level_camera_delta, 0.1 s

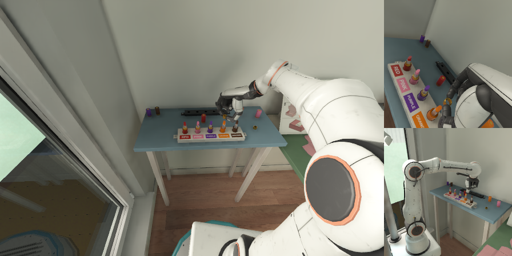R 162 420 537, -12 99 -2, -56 -5 82, 5, tips 24 46 155, 25 84 157, 9 62 98, -14 58 87, -30 56 79. Base. Camera 515, 0 67 74, 100 0 0

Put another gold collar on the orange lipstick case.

R500500486500504500497t500502499i500498499m500500501r500500500l500500500
